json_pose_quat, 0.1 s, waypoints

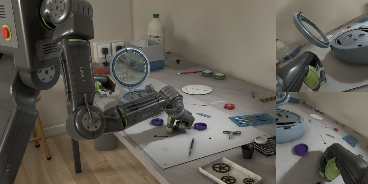R 345 -366 -4, 6 30 -95, 99 -10 3, 0, tips 17 38 106, 19 52 108, 6 44 71, -9 41 64, -21 39 58. L 433 43 26, 22 -29 -93, -91 29 -31, 3, tips 17 -34 107, 18 -60 107, 6 -43 74, -10 -40 66, -21 -39 59. Base. Camera -620 -997 554, 73 60 -33, 62 -78 -4
{"right": {"position": [0.345, -0.366, -0.004], "rotation": [0.089, -0.730, -0.666, -0.124], "gripper": 0.000, "thumb": [0.017, 0.038, 0.106], "index": [0.019, 0.052, 0.108], "middle": [0.006, 0.044, 0.071], "ring": [-0.009, 0.041, 0.064], "little": [-0.021, 0.039, 0.058]}, "left": {"position": [0.433, 0.043, 0.026], "rotation": [0.007, -0.566, 0.803, -0.187], "gripper": 0.003, "thumb": [0.017, -0.034, 0.107], "index": [0.018, -0.060, 0.107], "middle": [0.006, -0.043, 0.074], "ring": [-0.010, -0.040, 0.066], "little": [-0.021, -0.039, 0.059]}, "base": [0.000, 0.000, 0.000]}

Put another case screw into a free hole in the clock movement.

{"right": {"position": [0.345, -0.366, 0.000], "thumb": [0.018, 0.039, 0.106], "index": [0.019, 0.051, 0.107], "middle": [0.006, 0.044, 0.072], "ring": [-0.010, 0.041, 0.064], "little": [-0.021, 0.039, 0.057]}, "left": {"rotation": [0.005, -0.571, 0.801, -0.183], "ring": [-0.010, -0.040, 0.065]}, "base": [0.000, 0.001, 0.000]}
